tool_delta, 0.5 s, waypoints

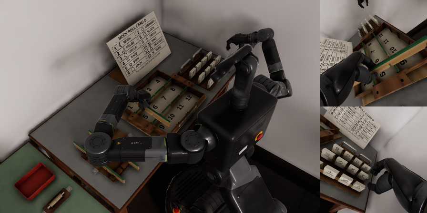R 436 990 1262, -20 97 15, -77 -25 59, 30, tips 15 24 124, 24 70 125, 6 69 125, -10 40 66, -22 39 60. L -73 1036 849, 1 100 0, -61 1 -80, 1, tips 14 -37 124, 23 -53 126, 6 -54 125, -10 -42 56, -22 -41 51. Base. Camera 1150, 0 77 64, 100 -1 0

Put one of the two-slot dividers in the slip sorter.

R500500500500500500501t500499500i500500500m500500500r500500499l500500500 L505299508503500499499t502487495i498508497m499506497r500501500l500500500 B500500500
